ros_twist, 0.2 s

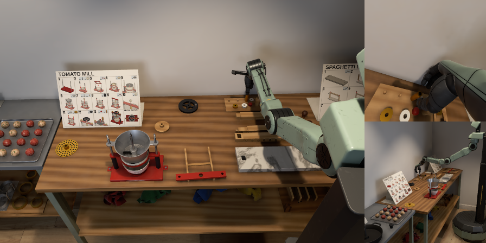R 873 123 899, 0 0 -100, 97 -25 0, 38, tips 20 27 149, 31 85 150, 8 85 150, -13 49 80. Base. Camera -423 375 1948, 70 7 -72, 8 -100 -2

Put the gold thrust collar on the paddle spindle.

twist: {linear: {x: 0.001, y: 0.000, z: -0.060}, angular: {x: 0.00, y: 0.00, z: 0.00}}
gripper: {position: 0.038}
thumb: {thumb_x: 0.000, thumb_y: 0.000, thumb_z: 0.000}
index: {index_x: 0.000, index_y: 0.000, index_z: 0.000}
middle: {middle_x: 0.000, middle_y: 0.000, middle_z: 0.000}
ring: {ring_x: 0.000, ring_y: 0.000, ring_z: 0.000}
cmd_vel: {linear: {x: 0.000, y: 0.000}, angular: {z: 0.00}}
